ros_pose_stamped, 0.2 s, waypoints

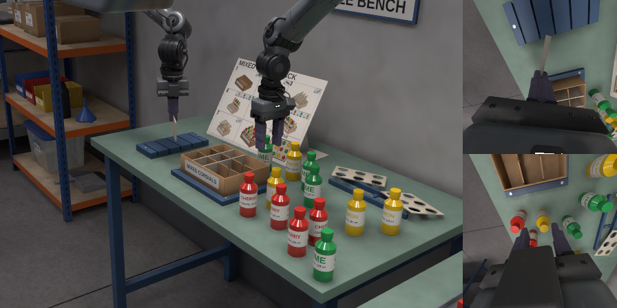R 345 -164 183, 0 1 -100, 100 0 0, 47. L 303 240 153, 1 0 -100, 90 -45 0, 2. Base. Camera -601 -1205 704, 58 73 -37, 79 -61 3
right_pose: {position: {x: 0.3446, y: -0.1643, z: 0.1826}, orientation: {x: -0.708, y: -0.706, z: -0.003, w: 0.000}}
right_gripper: {position: 0.0469}
left_pose: {position: {x: 0.3029, y: 0.2399, z: 0.1525}, orientation: {x: 0.850, y: 0.526, z: 0.003, w: 0.000}}
left_gripper: {position: 0.0017}
base: {forward: 0.0000, left: 0.0000, turn_left: 0.000}

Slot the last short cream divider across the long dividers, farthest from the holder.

right_pose: {position: {x: 0.3441, y: -0.1639, z: 0.1824}, orientation: {x: -0.708, y: -0.706, z: -0.003, w: 0.001}}
left_pose: {position: {x: 0.3272, y: 0.1338, z: 0.1461}, orientation: {x: 0.945, y: 0.328, z: 0.003, w: 0.000}}
left_gripper: {position: 0.0000}
base: {forward: 0.0001, left: 0.0001, turn_left: 0.000}
